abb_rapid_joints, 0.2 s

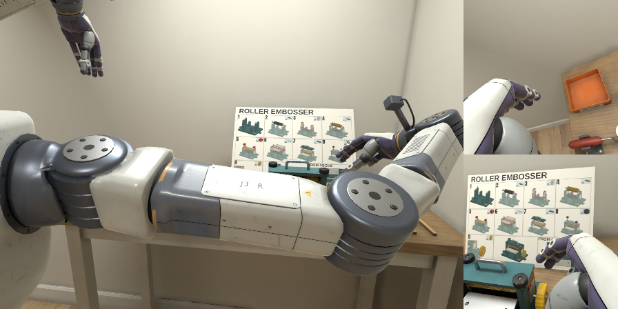R joints 112 111 -87 58 130 -79 -18, 311 -736 151, 42 58 -70, 89 -40 21, 69, tips 15 5 124, 24 88 126, 6 88 126, -10 40 66, -21 39 60. L joints 125 -3 -70 65 -101 107 -115, 512 -97 376, 0 0 -100, -100 0 0, 96, tips 15 12 123, 21 -106 124, 4 -106 125, -13 -107 122, -28 -104 102. Torso joints 514. Base. Camera -299 -344 335, 96 -16 -24, -16 -99 1
T_ROB_R: MoveAbsJ [111.6,110.9,-86.9,57.7,130.4,-79.5,-18.1], vmax, fine, tool0;
T_ROB_R: g_MoveTo 68.5;
T_ROB_R: Set_thumb [14.6,4.7,124.4];
T_ROB_R: Set_index [23.6,88.4,125.9];
T_ROB_R: Set_middle [6.1,88.0,125.5];
T_ROB_R: Set_ring [-9.8,40.2,66.2];
T_ROB_R: Set_little [-21.2,39.0,59.7];
T_ROB_L: MoveAbsJ [124.5,-2.9,-70.0,64.7,-101.2,107.0,-114.5], vmax, fine, tool0;
T_ROB_L: g_MoveTo 96.0;
T_ROB_L: Set_thumb [15.0,12.0,123.1];
T_ROB_L: Set_index [21.1,-105.6,124.2];
T_ROB_L: Set_middle [4.0,-106.2,125.3];
T_ROB_L: Set_ring [-12.6,-106.9,121.5];
T_ROB_L: Set_little [-28.2,-104.4,102.2];
Set_torso [513.9];
Set_base [0.0,0.0,0.0];

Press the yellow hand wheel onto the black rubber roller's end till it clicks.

Stop;
